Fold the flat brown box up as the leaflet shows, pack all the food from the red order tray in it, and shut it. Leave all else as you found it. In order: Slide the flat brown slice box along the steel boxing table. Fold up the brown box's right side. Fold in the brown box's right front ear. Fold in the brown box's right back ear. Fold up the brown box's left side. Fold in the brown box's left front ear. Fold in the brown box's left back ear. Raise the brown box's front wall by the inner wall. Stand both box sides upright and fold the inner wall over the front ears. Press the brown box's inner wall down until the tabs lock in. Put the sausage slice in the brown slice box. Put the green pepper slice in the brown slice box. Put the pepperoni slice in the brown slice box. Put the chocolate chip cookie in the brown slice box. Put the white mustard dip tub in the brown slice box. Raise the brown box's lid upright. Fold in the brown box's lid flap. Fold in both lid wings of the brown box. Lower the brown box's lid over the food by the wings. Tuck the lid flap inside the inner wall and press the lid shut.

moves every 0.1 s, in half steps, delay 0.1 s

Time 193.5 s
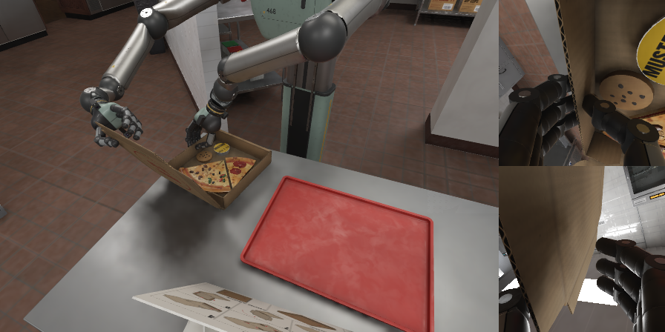C543 R419604392562500422574468559029t500476645i523523646m500522646r477522647e416571514 L451652444450586494567534434000t500509644i523494647m500494646r477494646e539552407

R532458533474496525500 L503494503i500499500m500499500r500499500
R532460533474498525500 L504486502
R532460531474498525500 L504452499t500500499i500499499m500499499r500499499
R533460529474496525500 L512418490496504501500
R533458529473496526500 L539412456486522499500t500504500i500495500m500495500r500495500e546426471
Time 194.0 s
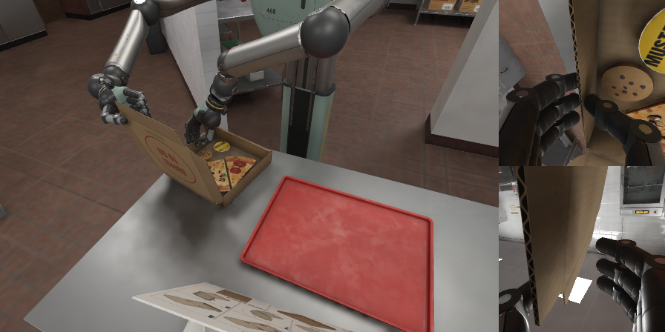C543 R427594400564497423577501564029t500476644i523523646m500522646r477522647e410562523 L451645444449586494566535434002t500511644i523492647m500492646r477492646e540550406

R533460529473496526500 L568430423476538497500t500509500i500490500m500491500r500491500e579420460
R535464531473496524500t500500501 L588444400469548498500t500512501i500487500m500488501r500488501e610432455
R534472534473496524500 L595458393466554498500t500511501i500489500m500489501r500489501e625446461
R537484542473498524500 L596462388466556498500m500493500e630448472
R538496549471500522500 L593462390466556498500m500496500r500496500
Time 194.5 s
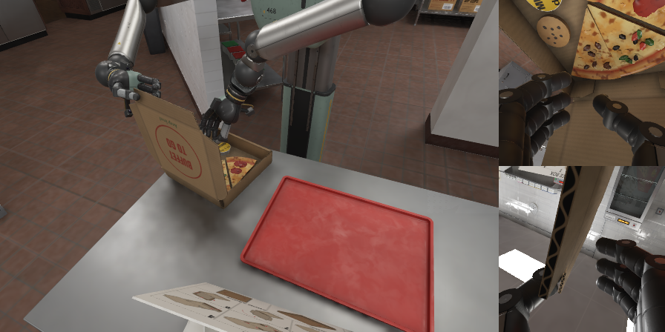C543 R435585408568493427571535562029t500475645i523523646m500522646r477522647e407554530 L471629420448585493534513407025t500522645i523479646m500480647r477480647e564531396

R533502548470500521500 L594460389465556496500e635480491
R523502533472498519500t500500499 L594462392465554496500e636502498
R495502491476498518500 L594462389465554496500e628514508
R467504449479498516500 L586464386466552498500
R454508431479500516500 L551466382472544498500
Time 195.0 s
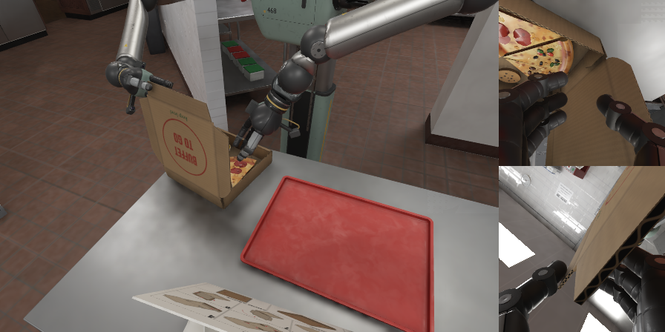C543 R438586413570487430561561550029t500475645i523523646m500522646r477522647e406554533 L496619390447584493484482403030t500524645i523477647m500477647r477477647e601527395

R451514431479500516500 L511468382480532499500
R459518443476500515500t500501500 L472472395490518498500
R469524458475500517500 L446478407496506498500e420488487
R480526477475502517500t500502499r500499499e566572427 L434480414e403492489
R492530491476502518500t500505499i500499500m500499500r500497499 L439482421e406500492
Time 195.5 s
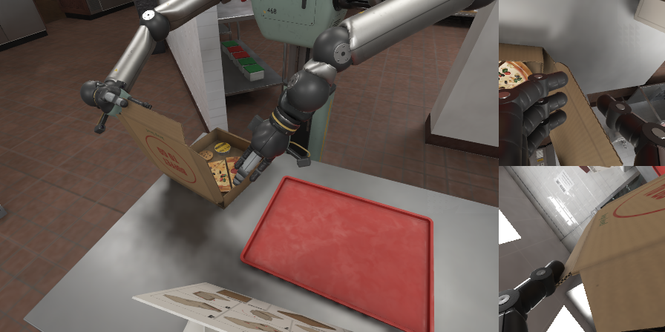C543 R427590398573483434550579535032t500473645i523522646m500522646r477522647e418572511 L493612361446584494464471411030t500525645i523477647m500477647r477477647e600525395

R502530506478502517500t500509498i500498500m500497500r500496499 L462488453
R510530515481502514500t500512497i500498499m500496499r500495499 L487492485
R512532516485500510500t500514496i500498499
R508530512492500507500t500512497
R504520507497500503500t500503500i500504501m500504501r500506501
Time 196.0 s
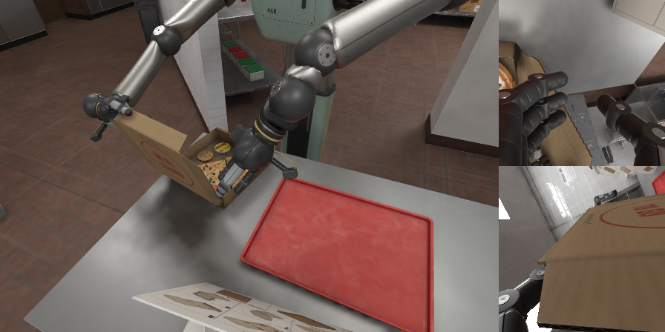C543 R428597398574481436540590519028t500474645i523519645m500519645r477517645e428582503 L486610352446584494464471411030t500525645i523477647m500477647r477477647e588525394

Rt500502500r500506501
hold
Rt500505499i500503501
L501498504
Rt500507498
